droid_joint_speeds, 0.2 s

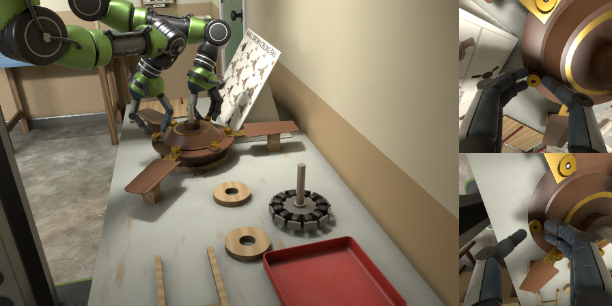R joints -39 3 82 25 -112 46, 329 33 108, 5 0 -100, 100 -4 5, 28, tips 0 -23 145, 12 22 146, -12 22 146. L joints -11 15 63 24 -107 40, 484 107 88, 5 2 -100, -88 -48 -5, 20, tips 0 19 144, 12 -20 147, -12 -18 146. Torso joints 833. Base. Camera 312 -995 526, 19 87 -45, 97 -23 -4

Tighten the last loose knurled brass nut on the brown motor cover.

[-0.01, 0.01, -0.12, 0.05, 0.17, 0.09, 0.81, 0.000, -0.003, 0.004, 0.000, -0.005, 0.000, 0.000, -0.001, 0.000, 0.14, -0.30, 0.48, 0.67, 0.77, 1.74, 0.84, 0.000, 0.000, 0.000, 0.000, 0.000, 0.000, 0.000, 0.000, 0.000, 0.000, 0.000, 0.000, 0.00]
